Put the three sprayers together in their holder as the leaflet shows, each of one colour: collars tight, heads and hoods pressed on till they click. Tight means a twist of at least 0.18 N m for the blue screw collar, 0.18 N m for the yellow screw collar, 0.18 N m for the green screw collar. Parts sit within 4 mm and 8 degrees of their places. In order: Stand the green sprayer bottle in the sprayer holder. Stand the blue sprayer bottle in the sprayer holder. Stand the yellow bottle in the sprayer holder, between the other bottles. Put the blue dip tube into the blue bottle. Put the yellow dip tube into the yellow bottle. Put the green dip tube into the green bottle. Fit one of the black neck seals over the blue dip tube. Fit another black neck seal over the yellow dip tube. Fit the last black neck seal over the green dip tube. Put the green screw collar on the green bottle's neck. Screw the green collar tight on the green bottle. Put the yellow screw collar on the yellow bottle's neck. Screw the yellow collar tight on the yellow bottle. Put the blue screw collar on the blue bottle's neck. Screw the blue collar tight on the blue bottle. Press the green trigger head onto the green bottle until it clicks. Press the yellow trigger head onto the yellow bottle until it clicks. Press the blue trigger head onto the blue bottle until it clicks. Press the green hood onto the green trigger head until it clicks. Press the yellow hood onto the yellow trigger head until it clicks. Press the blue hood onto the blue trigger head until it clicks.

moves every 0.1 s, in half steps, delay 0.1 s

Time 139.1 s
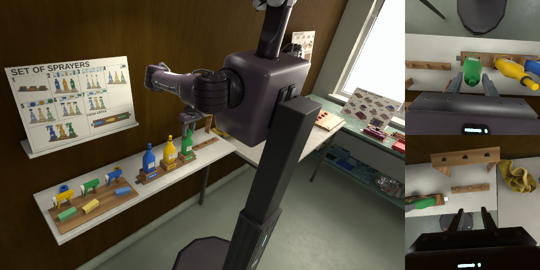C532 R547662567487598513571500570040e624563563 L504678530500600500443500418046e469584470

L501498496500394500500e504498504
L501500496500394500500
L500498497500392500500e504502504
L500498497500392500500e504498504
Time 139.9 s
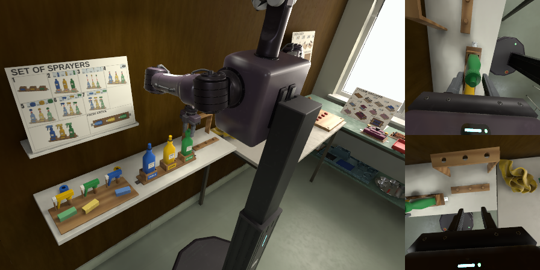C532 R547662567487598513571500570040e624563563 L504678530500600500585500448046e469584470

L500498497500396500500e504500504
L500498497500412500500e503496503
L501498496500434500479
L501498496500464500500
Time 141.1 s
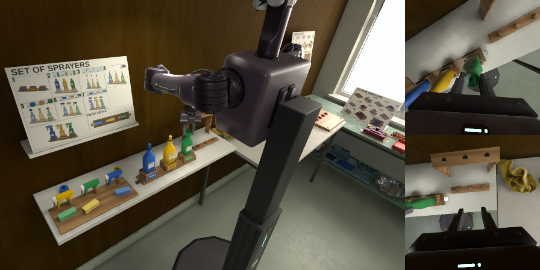C532 R547662567487598513571500570040e623563563 L504678530500600500599500513035e469583470

L500500497500598500500
L500500497500606500500e509468514
L500500497500608500500
L500500497500606500500
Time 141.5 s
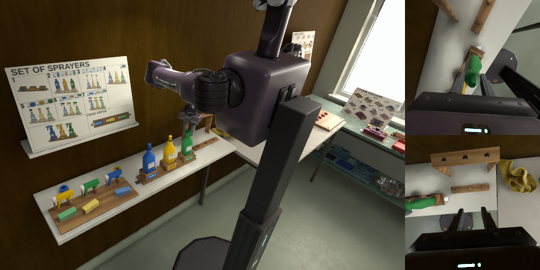C532 R547662567487598513571500570040e623563563 L504678530500600500582500443035e471576473

L498500496500608500500
L498500496500608500500e516464515
L498500496500608500500
L500500497500608500500
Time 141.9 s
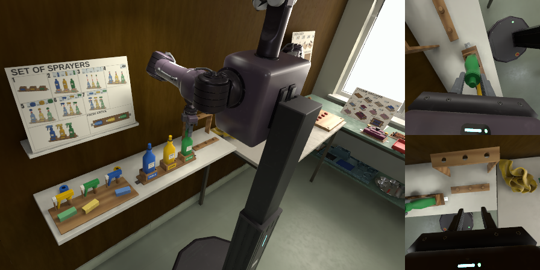C532 R547662567487598513571500570040e623563563 L504678530501600500515500401035e473568475

L498500496501606501500
L498500496501606501500e515488508
L498500496500608500500e504500504
L500500497501608501500e503504503
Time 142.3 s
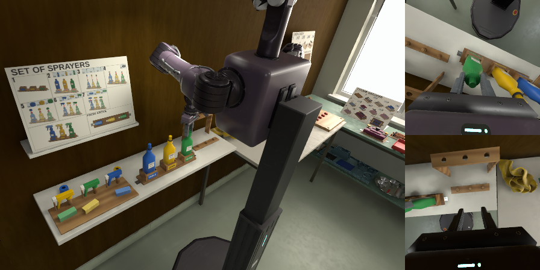C532 R547662567487598513571500570040e623563563 L504678530501600500438501422035e474565476

L500500497501608501500e503504503
L500500497500608503500e503506506
L500500497501608501500e503504503
L497500497500606500500e504500504
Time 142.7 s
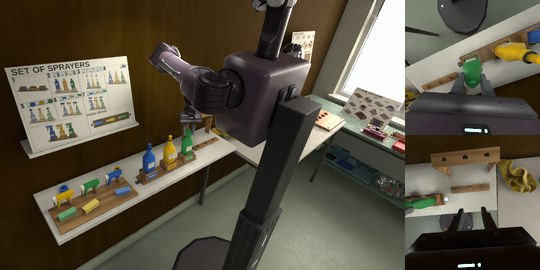C532 R547662567487598513571500570040e623563563 L504678530500600500400500492035e475565476

L499500499500608500500e503500506
L500498497501608501500e503502503
L500498497501606501500e499508501
L500500497500590500500e500508503
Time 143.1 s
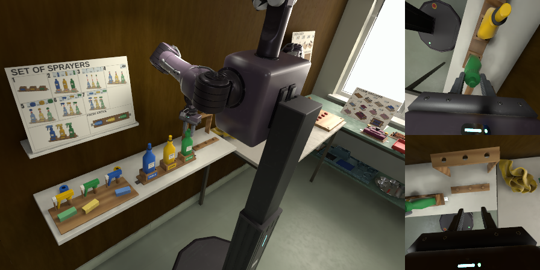C532 R547662567487598513571500570040e623563563 L504678530500600500425500566036e474565476

L499500499500566500500
L500498497500538500500
L500498497
L500498497500504500500
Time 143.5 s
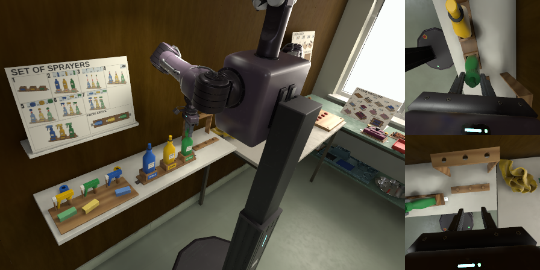C532 R547662567487598513571500570040e623563563 L504678530500600500457501590035e475565476

hold
L500498497501500501500
L500498497501488501500
L500498497500476500517
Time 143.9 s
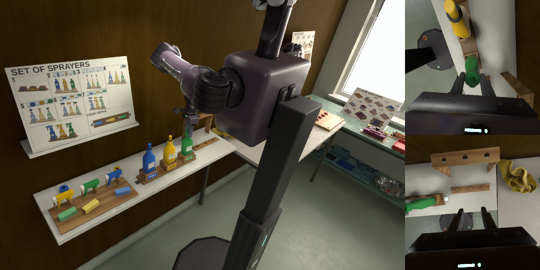C532 R547662567487598513571500570040e623563563 L504678530500600500452500587035e475565476

L498498496500480500500
hold
hold
hold
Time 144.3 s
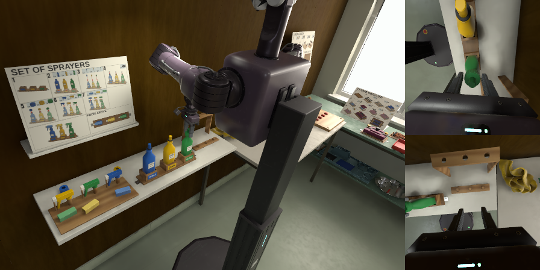C532 R547662567487598513571500570040e623563563 L504678530500600500446500584052e474566476

hold
L500496497
L500484497
L500466497
L500440492500494500500
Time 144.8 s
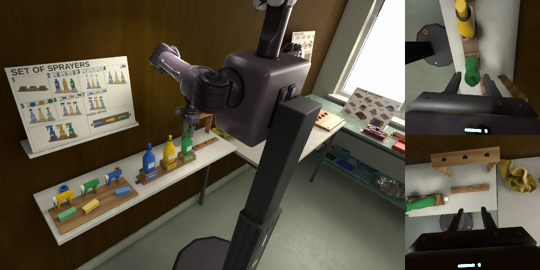C532 R547662567487598513571500570040e623563563 L504676530500600500446500584052e474563475

L502418483500488500500
L504406471499474501500
L504404457497458503503
L503412443496436504500
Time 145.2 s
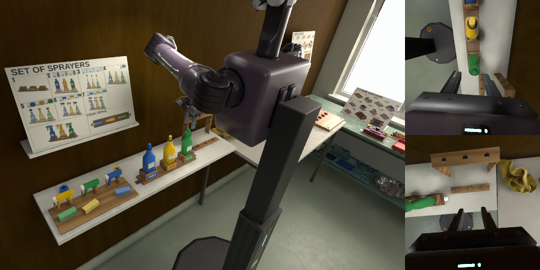C532 R547662567487598513571500570040e623563563 L504658526499600499434500575052e468553470

L501426433493418505500e480458468
L499444426492410503500e487452469
L496458424490406502500e484456464
L492472423489406501500e477470460
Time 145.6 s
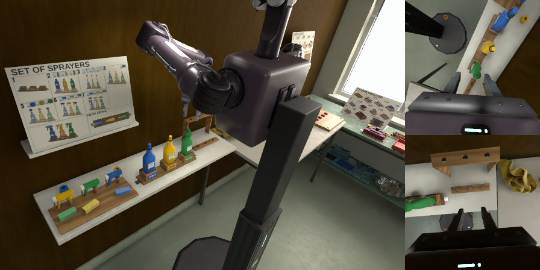C532 R547662567487598513571500570040e624563563 L505643512498600494403500524055e463543461

L488484421489406498500e464492451
L482494424490408496500
L478502426490408496500
L471508431491408495500
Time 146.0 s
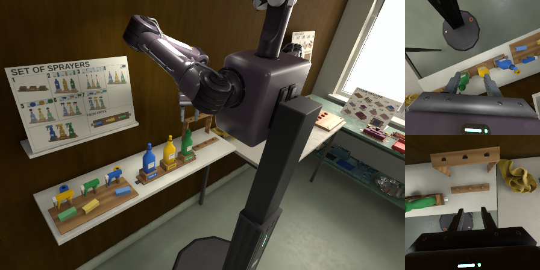C532 R547662567487598513571500570040e623563563 L502640496507599488411501455055e453545447

L467516435494410495500
L462522441494412495500e457538404
L455526448495412493500e468534398
L448532456497412492500e475538391
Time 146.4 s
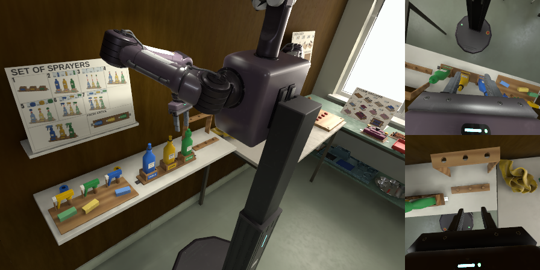C532 R547662567487598513571500570040e624563563 L494644483518598492460500409055e443553425

L443538462498414490500e486542393
L436544469500416492500e495550395
L431546475501414493500
L427548482503416494500
